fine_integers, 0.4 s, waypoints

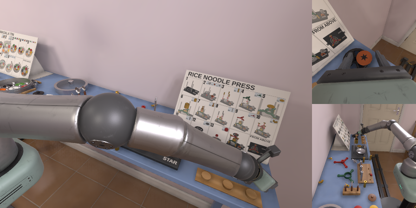R 446 -764 28, 58 -58 -57, -71 -71 -1, 69. Base. Camera -41 -518 490, 80 31 -51, 41 -91 9
44573,-76424,2768,23208,-9719,12150,6882,0,0,0

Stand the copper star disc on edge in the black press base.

44639,-76353,2677,23208,-9705,12156,2882,-2,-1,1
